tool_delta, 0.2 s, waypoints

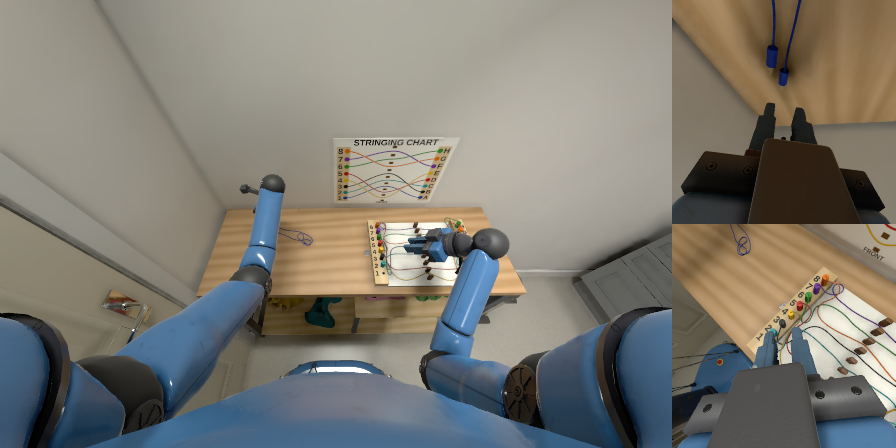R 240 610 379, -56 71 42, 60 0 80, 21. L -291 698 570, -41 90 18, -41 0 -91, 24. Base. Camera 1597, 0 80 60, 100 0 0

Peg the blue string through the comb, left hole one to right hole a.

R499501500 L505497529500487499500 B500500500
